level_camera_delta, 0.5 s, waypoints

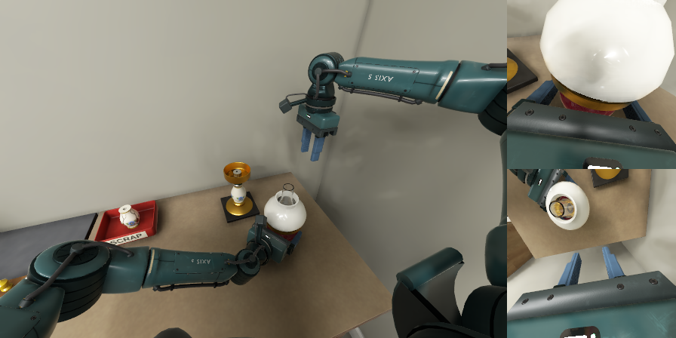R 159 273 458, 0 100 0, -32 0 95, 41. L 93 505 381, 56 31 77, 81 0 -59, 102. Base. Camera 532, 0 59 81, 100 0 0

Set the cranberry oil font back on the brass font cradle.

R500499500500500500500 L437317546501481499488
